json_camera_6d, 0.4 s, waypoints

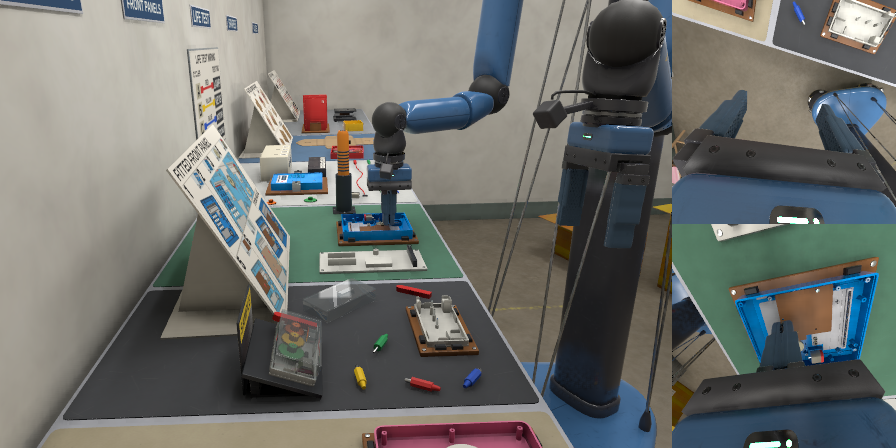R 120 -12 1216, 2 95 32, -100 3 -2, 3. L 314 2 654, -5 97 23, -12 -24 96, 94. Base. Camera 1227, -2 -95 -32
{"right": {"position": [0.120, -0.012, 1.216], "rotation": [0.028, 0.323, -0.946, -0.999, 0.032, -0.019], "gripper": 0.003}, "left": {"position": [0.314, 0.002, 0.654], "rotation": [-0.991, -0.025, -0.128, -0.118, -0.240, 0.964], "gripper": 0.094}, "base": [0.000, 0.000, 0.000]}

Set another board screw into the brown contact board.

{"right": {"position": [0.119, -0.005, 1.218], "rotation": [0.028, 0.323, -0.946, -0.999, 0.033, -0.019], "gripper": 0.000}, "left": {"position": [0.314, 0.003, 0.654], "rotation": [-0.991, -0.025, -0.128, -0.118, -0.240, 0.964], "gripper": 0.094}, "base": [0.000, 0.000, 0.000]}
